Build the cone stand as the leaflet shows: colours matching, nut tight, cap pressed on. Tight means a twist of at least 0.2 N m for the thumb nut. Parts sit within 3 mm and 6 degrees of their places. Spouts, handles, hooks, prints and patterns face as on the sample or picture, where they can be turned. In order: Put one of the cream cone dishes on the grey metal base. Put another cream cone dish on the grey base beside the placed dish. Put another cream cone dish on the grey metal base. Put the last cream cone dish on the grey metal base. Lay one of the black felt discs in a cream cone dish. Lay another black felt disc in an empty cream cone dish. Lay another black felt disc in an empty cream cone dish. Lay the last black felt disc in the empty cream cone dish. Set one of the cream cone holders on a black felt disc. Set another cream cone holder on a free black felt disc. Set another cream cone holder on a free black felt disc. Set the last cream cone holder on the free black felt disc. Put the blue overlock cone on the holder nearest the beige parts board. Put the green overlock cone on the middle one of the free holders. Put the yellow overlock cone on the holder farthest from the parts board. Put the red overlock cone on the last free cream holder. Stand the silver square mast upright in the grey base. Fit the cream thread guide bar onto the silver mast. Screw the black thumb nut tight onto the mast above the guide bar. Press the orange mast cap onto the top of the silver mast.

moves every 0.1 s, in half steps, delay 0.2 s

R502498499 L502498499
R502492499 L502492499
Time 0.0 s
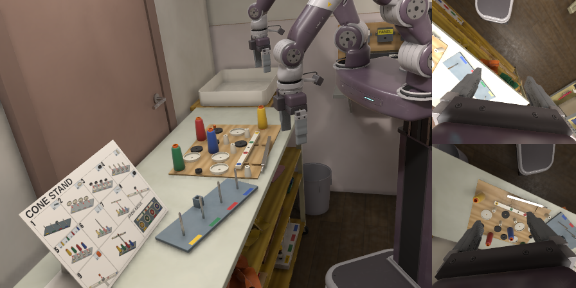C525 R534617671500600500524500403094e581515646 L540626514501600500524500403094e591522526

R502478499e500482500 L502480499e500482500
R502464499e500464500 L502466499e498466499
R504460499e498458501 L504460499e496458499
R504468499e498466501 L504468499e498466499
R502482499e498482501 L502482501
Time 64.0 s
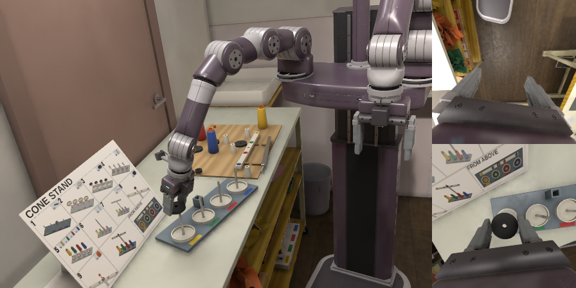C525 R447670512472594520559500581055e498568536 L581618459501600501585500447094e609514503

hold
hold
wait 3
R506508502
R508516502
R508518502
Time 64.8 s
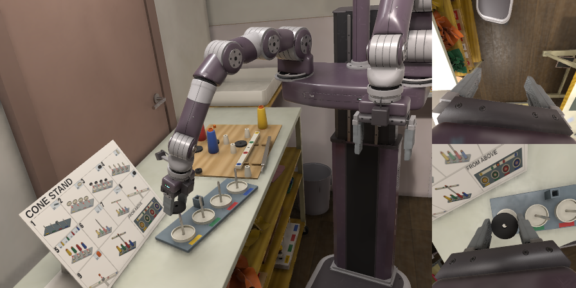C525 R448671512472594520559500581055e498568536 L581618459501600501585500447094e609514503

R504514501
R504512501
R502514501
R502526501
R501540502
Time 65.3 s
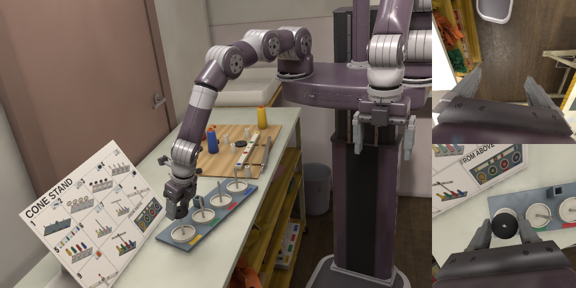C525 R449676512472594520559500581055e499571535 L581618459501600501585500447094e609514503

R501552502
R501558502
R504550501
R504534501498500501509
R502516501
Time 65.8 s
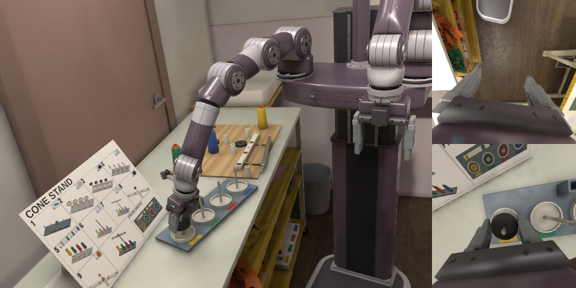C525 R448688512473594521559499581055e498583535 L581618459501600501585500447094e609514503

R501504502
R501498502500500500500
hold
hold
R502476501
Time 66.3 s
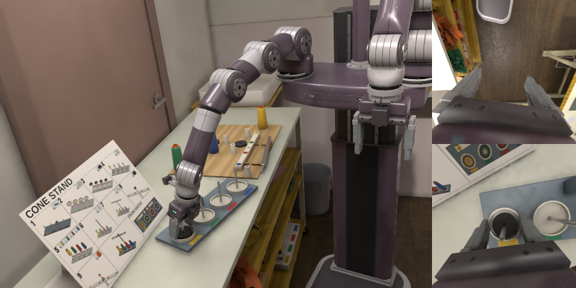C525 R448692512472594520559500581064e499588536 L581618459501600501585500447094e609514503

R501450502
R502422507
R503408520500502500500
R504414551501506498500
R506432583499508498500
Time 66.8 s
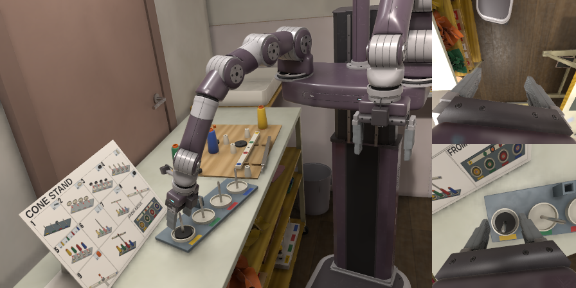C525 R448680513472594520559501581064e498578535 L581618459501600501585500447094e609514503

R506456604499510496500
R505476614499512496500
R504486618499512496500
R504486618499512498500
R506484616499512498500
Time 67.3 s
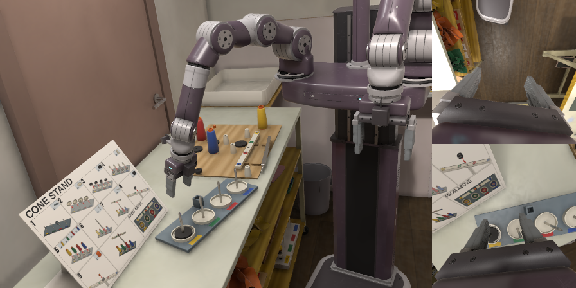C525 R449668536476595520565500576064e494556546 L581618459501600501585500447094e609514503

R508484617499512498500
R506486616499510498500
R506486616499510498500
R504486616499512496500
R505484614499512498500
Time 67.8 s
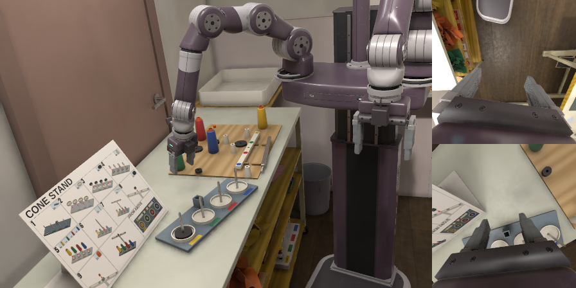C525 R449664567480596520572501569064e489547564 L581618459501600501585500447094e609514503

R505484614499512498500
R507484614499512498500
R505484614499512498500
R505484614499510498500
R505486614499510498500
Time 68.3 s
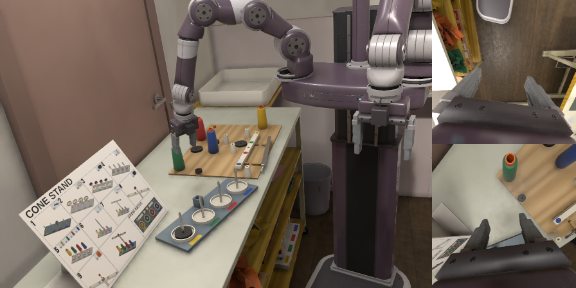C525 R450661597485597519579500561064e486541586 L581618459501600501585500447094e609514502

R502484615498512499500
R502484615498512499500
R503484613499512498500
R503484613499512498500
R502484615499510498500
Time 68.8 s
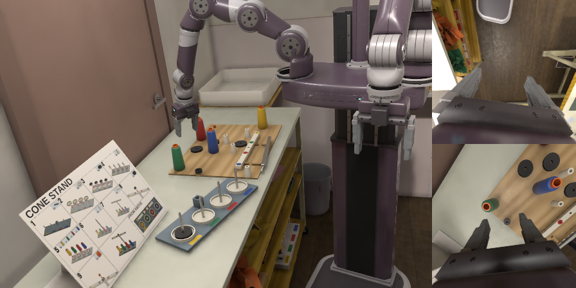C525 R451657627488598518585501553064e487539607 L581618459501600501585500447094e609514502

R502484615498510499500
R503490613498512499500
R505512607500510500500
R504538597501508498500
R502572565501506498500
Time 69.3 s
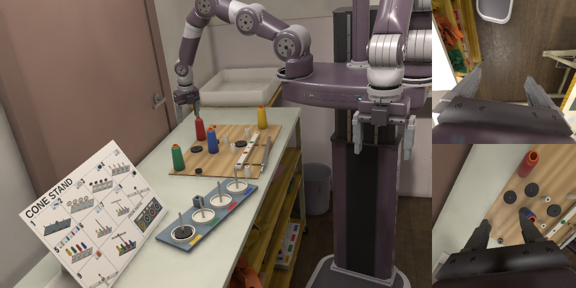C525 R451655657492598516590500544064e492541626 L581618459501600501585500447094e609514502

R501596534500504500500
R501606511
R502602501
R501580498
R501556498
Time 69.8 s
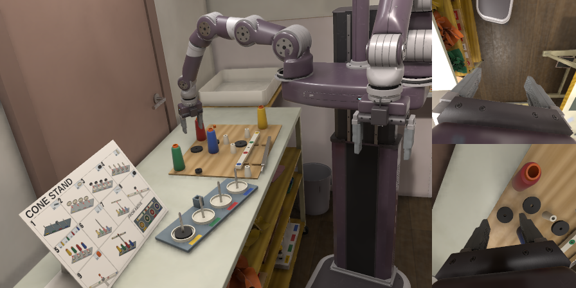C525 R452677669494599515591500541064e490562637 L581618459501600501585500447094e609514502

R501528498
hold
hold
hold
hold
hold
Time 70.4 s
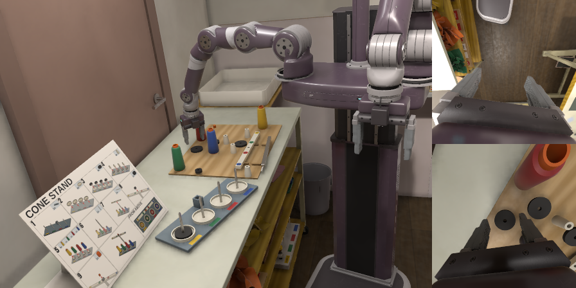C525 R451687669493598516591500541064e489574637 L581618459501600501585500447094e609514502

R502498499
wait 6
R503512497
R505526495
R505534495
R505534495499500502500
R503528497
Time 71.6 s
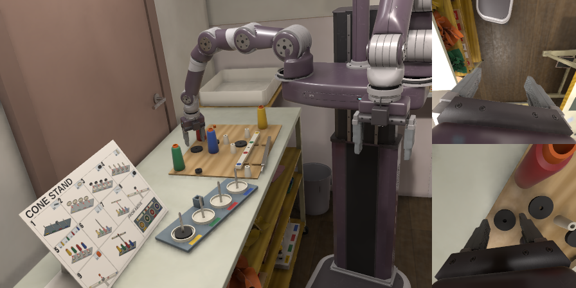C525 R452690668493599516591500541064e489576637 L581618459501600501585500447094e609514502

R502520499
R502510499
R502502501
hold
R502498501500500500490
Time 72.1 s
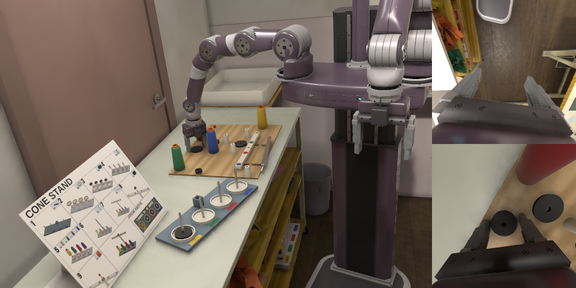C525 R452697667493599516591500541064e489583637 L581618459501600501585500447094e609514502

hold
R502498499
hold
hold
hold
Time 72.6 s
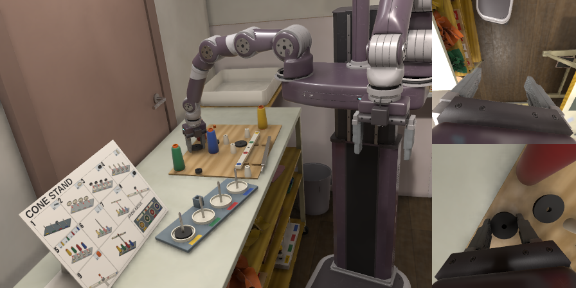C525 R452697667493599516591500541054e489583637 L581618459501600501585500447094e609514502

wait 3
R502476501
R502452501
R501422496
R503406488
R506404464
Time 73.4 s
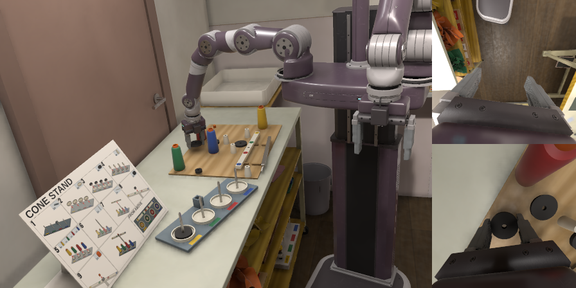C525 R452691667492598516591501541054e489578637 L581618459501600501585500447094e609514502

R508416436
R509442409
R512466393
R513482387
R514486385
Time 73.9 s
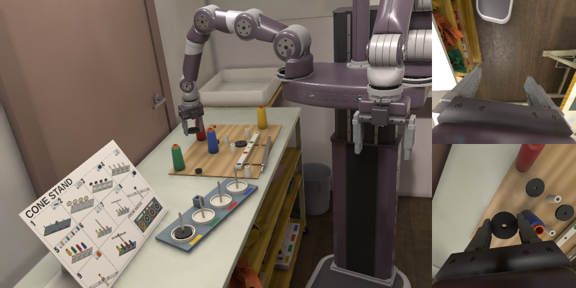C525 R453671652492598516591501541054e488555629 L581618459501600501585500447094e609514502

R515486384
R515486384e487476423 Le500502500
R516488384
R516490386
R516488386
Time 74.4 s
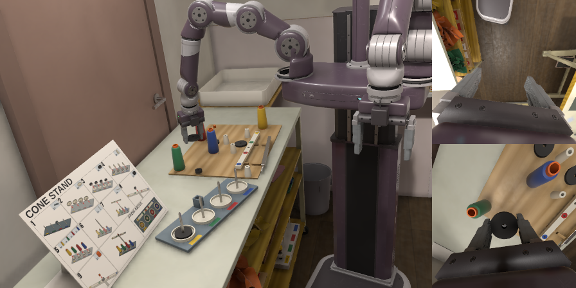C525 R456667622492598516591500541054e485546610 L581618459501600501585500447094e609514502

R516488386
R516488386
R513488387
R513488387
R513488387
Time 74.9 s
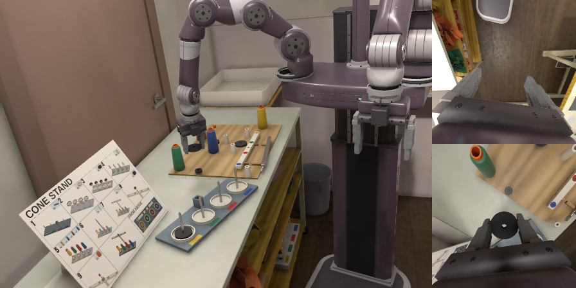C525 R459664592492598516591500541054e486542588 L581618459501600501585500447094e609514503

R513486387
R514486385
R514486385
R513488387
R513492387
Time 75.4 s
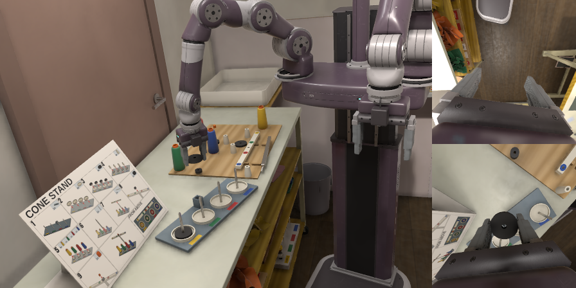C525 R461661562492598516591500541054e491540567 L581618459501600501585500447094e609514503

R511502389
R510530405
R510558430
R505562460500500500500
R502550484
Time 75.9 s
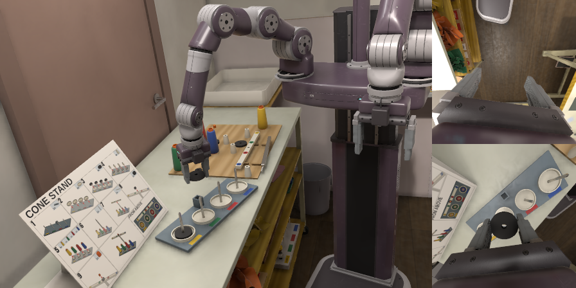C525 R464664535493598516591500541054e496545549 L581618458501600501585500447094e609514503

R503526497
R502508501
hold
hold
hold
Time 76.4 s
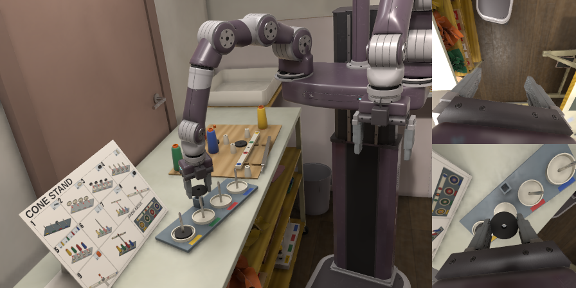C525 R465673532493598516591500541054e496555544 L581618459501600501585500447094e609514503

hold
hold
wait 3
R503496503
hold
R501498502
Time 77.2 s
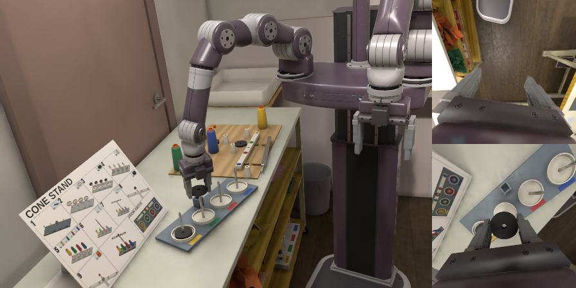C525 R465673532493598516591500541054e495555544 L581618459501600501585500447094e609514503

hold
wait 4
R502508501
R502518499
R502520499
R502518499
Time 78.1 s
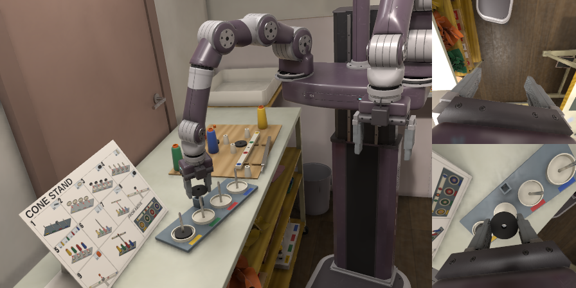C525 R465673532493598516591500541054e495556544 L581618459501600501585500447094e609514503

R502516501
R502514501
R502520501
R502528501
R501544502
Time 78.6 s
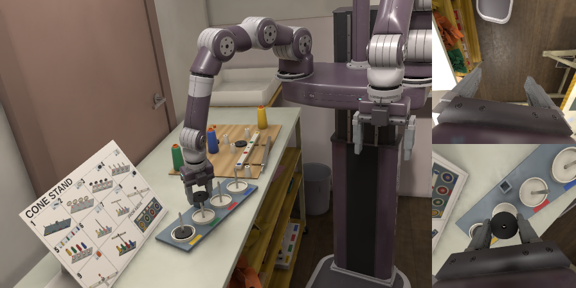C525 R465679531493598516591500541054e495561543 L581618459501600501585500447094e609514503

R501554502
R502548501
R502534501498500499510
R502516501
hold
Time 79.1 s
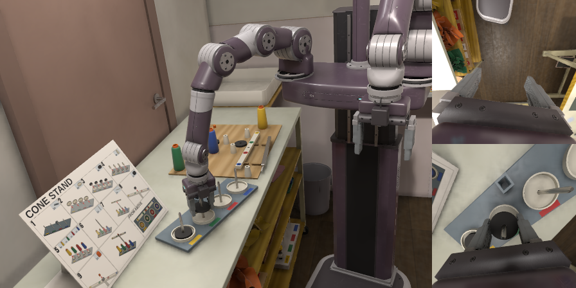C525 R465690531493598517591500541054e493572543 L581618459501600501585500447094e609514503

R502498501499500502500
hold
hold
hold
R501476502
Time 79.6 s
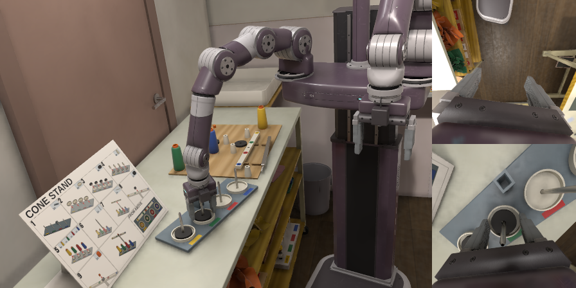C525 R465693531493598516591500541064e493574543 L581618459501600501585500447094e609514503

R501452502
R503424505
R504408514
R509410540
R513428570
